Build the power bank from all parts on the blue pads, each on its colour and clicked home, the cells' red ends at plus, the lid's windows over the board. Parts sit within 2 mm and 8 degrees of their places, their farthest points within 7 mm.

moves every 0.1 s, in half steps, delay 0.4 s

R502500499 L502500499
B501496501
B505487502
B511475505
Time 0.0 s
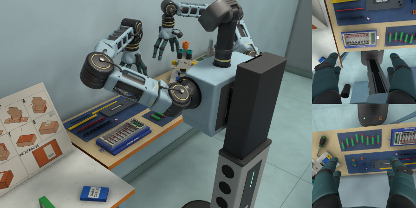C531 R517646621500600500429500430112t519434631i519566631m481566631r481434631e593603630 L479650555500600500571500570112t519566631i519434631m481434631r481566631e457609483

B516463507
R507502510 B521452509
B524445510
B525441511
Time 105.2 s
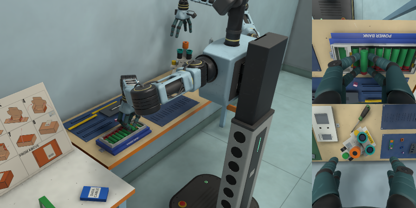C531 R541646704500600500434500425112t519434631i519566631m481566631r481434631e615608690 L475712560500600500434500425012t518514630i519486631m481486630r481514630e496637489

hold
L503502500
L501508502500498500500
L501514502
L502516499
L502512499
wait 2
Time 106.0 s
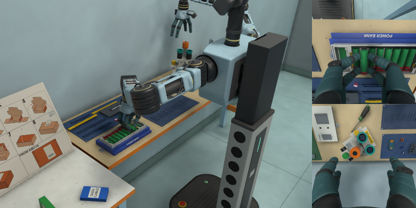C531 R541646704500600500434500425112t519434631i519566631m481566631r481434631e615608690 L475714561500600500435500424012t518514630i519486631m481486630r481514630e495637490

hold
L503502500t500495498i500508497m500509497r500492497
Lt500498499i500503499m500503499r500497499
Lt500501500i500499500m500499500r500501500
Lt500503500i500496500m500497500r500503500
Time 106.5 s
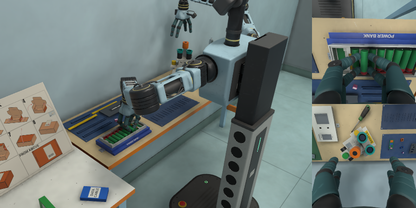C531 R541646704500600500434500425112t519434631i519566631m481566631r481434631e615608690 L475715561500600500435500424012t518515630i519487630m481486630r481514631e495637490

L502498499i500497500
L502492499
L503474500i500497501
L505460504i500497501
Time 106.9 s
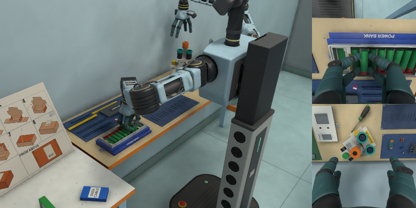C531 R541646704500600500434500425112t519434631i519566631m481566631r481434631e615608690 L475715561500600500435500424014t518516630i519486630m481485630r481516631e495637490

L513472511m500498500r500501500
L519496516500502500500t500501501i500498501m500498501
L516512516r500502501
L510512510r500501500
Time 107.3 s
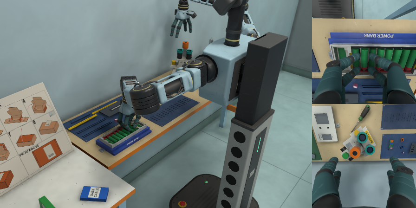C531 R541646704500600500434500425112t519434631i519566631m481566631r481434631e615608690 L475712561500600500435500424018t518518630i519483630m481483630r481517631e495637489

L505508504i500499500m500499500
hold
hold
L502498499
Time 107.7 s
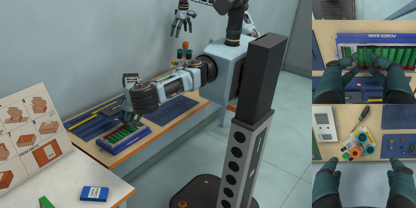C531 R541646704500600500434500425112t519434631i519566631m481566631r481434631e615608690 L477712563500600500434500425021t518519631i519482631m481481631r481519631e494637491

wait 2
Lt500495500i500505500m500505500r500496500
L502500499
Lt500495500i500505500r500496500
Lt500495500i500505500m500505500r500496500
